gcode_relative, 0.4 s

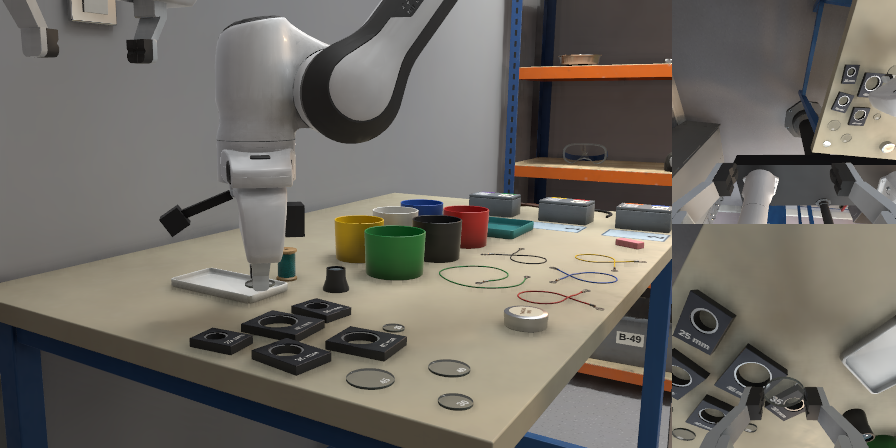R 601 -43 836, 0 0 -100, 61 -80 0, 34. L 549 239 1075, 0 0 -100, 0 -100 0, 80. Camera 168 611 1036, 45 -88 -18, -89 -45 0

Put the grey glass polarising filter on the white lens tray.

T1 G91 G1 X56.4 Y-57.9 Z-1.2 A0.2 B-0.1 C4.3 S28.0
T2 G91 G1 X0.0 Y-0.1 Z0.0
